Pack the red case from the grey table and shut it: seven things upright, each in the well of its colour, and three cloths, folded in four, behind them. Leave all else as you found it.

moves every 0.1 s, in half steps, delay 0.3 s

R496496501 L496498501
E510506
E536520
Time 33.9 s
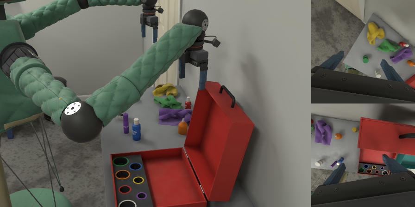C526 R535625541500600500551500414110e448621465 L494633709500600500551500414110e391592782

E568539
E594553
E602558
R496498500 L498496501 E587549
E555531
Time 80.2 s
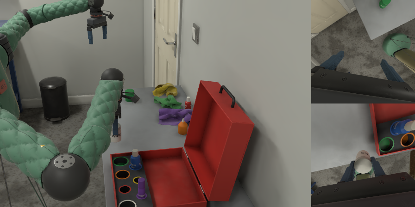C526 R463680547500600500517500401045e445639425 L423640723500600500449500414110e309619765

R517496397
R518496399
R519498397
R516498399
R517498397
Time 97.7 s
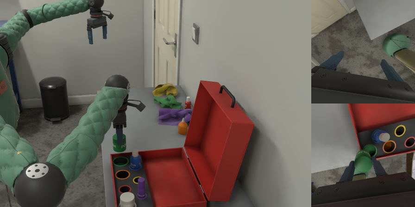C526 R469680531500600500517500401049e433636412 L424640723500600500449500414110e310620765

R499528494
R499520496
R498508498
hold
hold
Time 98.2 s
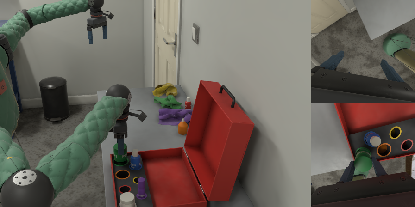C526 R470686525499600500517500401049e427638407 L424640723500600500449500414110e310620765

hold
hold
R498500500
hold
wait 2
R498500498
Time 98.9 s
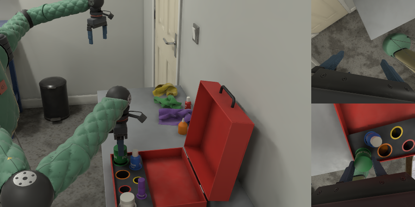C526 R470687525500600500517500401049e427638407 L424640723500600500449500414110e310620765

R498502498
R498508498
R498514498
R498518498
R498516498
R498516498
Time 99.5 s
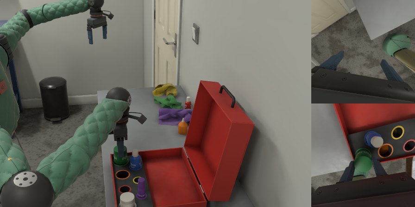C526 R470689525500600500517500401049e427639407 L424640723500600500449500414110e310620765

R498516498
R498516498
R498514498
R498512498
R500506498
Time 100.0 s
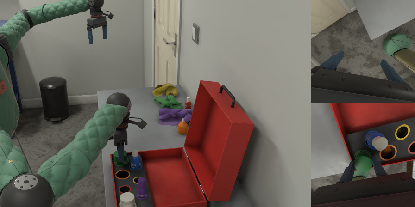C526 R470694525500600500517500401049e427641407 L424640723500600500449500414110e310620765

R500504498
hold
hold
R498504498500500500513
hold
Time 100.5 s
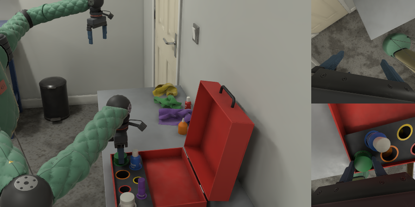C526 R470696525500600500517500402049e427642407 L423640723500600500449500414110e310620765

hold
hold
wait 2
R498498500
R498488500
R498470500
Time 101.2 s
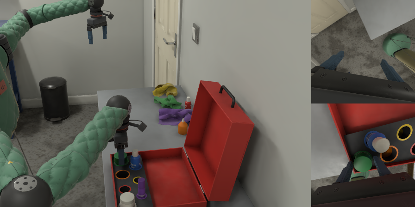C526 R470696525500600500517500401061e426642407 L424640723500600500449500414110e310620765

R498452500e510478503
R498444502
R501444508
R509454529
R516468550
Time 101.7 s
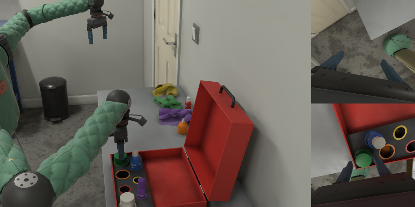C526 R470689526500600500517500401062e427639407 L424640723500600500449500414110e310620765

R521480573
R526484586
R531486590
R534488587
R538490583e562502584
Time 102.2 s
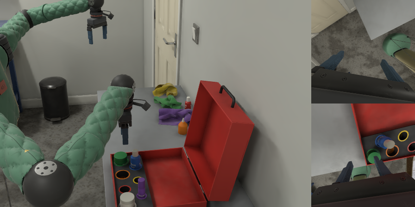C526 R474680539499600500517500401062e437637416 L424640723500600500449500414110e310620765

R545492576e555496579
R556494571e551500581
R564496566
R572498557
R578498552
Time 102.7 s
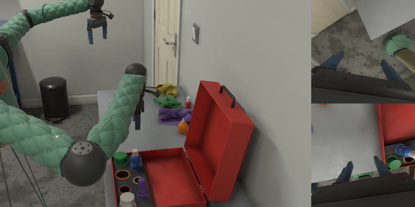C526 R485678561499600500517500401062e454638437 L424640723500600500449500414110e310620765

R581498550
R584498551
R585498549
R585498549
R583498546
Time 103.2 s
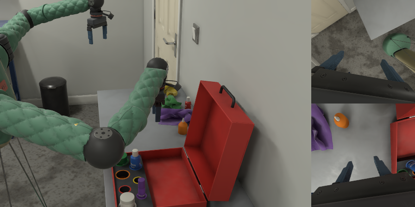C526 R506678577499600500517500402062e464638456 L424640723500600500449500414110e310620765

R579500544
R568504539
R553510529
R530522516
R513532506
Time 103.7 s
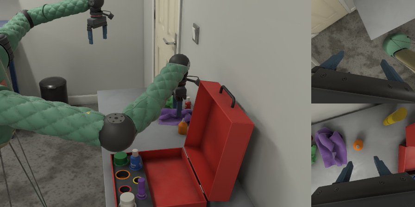C526 R528679590499600500517500401062e471636475 L424640723500600500449500414110e310620765

R502530498
R500518498
R498506498
hold
hold
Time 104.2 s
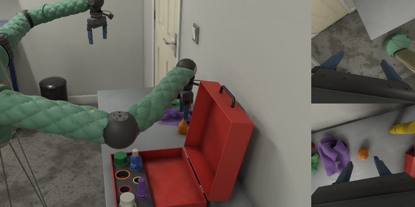C526 R534686593499600500517500401062e472638482 L424640723500600500449500414110e310620765

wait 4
R499496496
hold
hold
hold
R498504498
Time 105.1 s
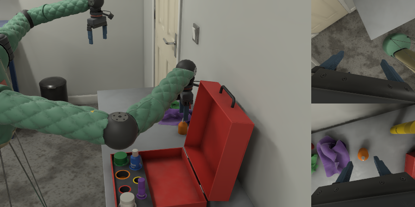C526 R534686593500600500517500401062e472639482 L424640723500600500449500414110e310620765

R498514498
R498530498
R498540498
R498548498
R498548498
R498534500
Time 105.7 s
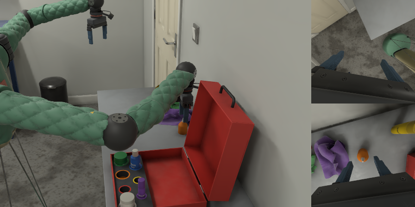C526 R534690593500600500517500401062e472641482 L423640723500600500449500414110e310620765

R498520500
R496508498
hold
hold
hold
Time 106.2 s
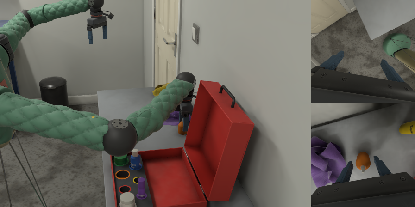C526 R534701593500600500517500401062e472646483 L424640723500600500449500414110e309620765

R498496498500500500497
hold
R498498498500500500497
hold
R498498498500500498497
hold
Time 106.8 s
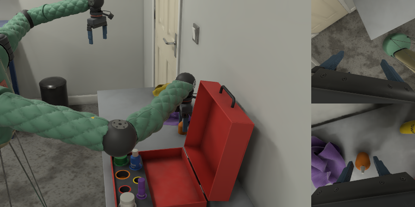C526 R534701593500600500517500402059e471646482 L424640723500600500449500414110e310620765

R498496498502500500497
hold
R498496498500502500497
hold
R498496500500500500497
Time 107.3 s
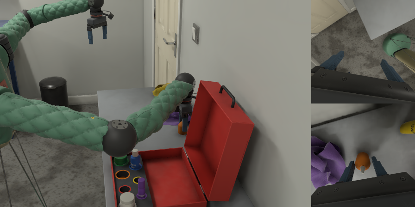C526 R534701593500600500517500402051e471646482 L424640723500600500449500414110e310620765

hold
R498498498500500500497
hold
R498498498500500500497
hold
